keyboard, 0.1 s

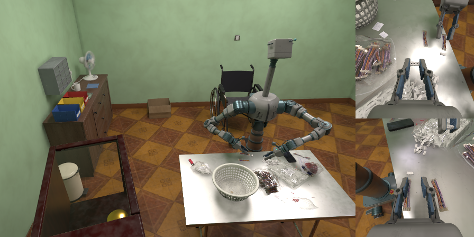R 602 1336 1664, 80 57 -20, -24 0 -97, 30. L 722 1292 1537, -76 64 10, 11 -1 99, 21. Base. Camera 1343, 0 52 86, 100 0 0

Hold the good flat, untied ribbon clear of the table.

R> d1 f5 w4 e1 L> x21
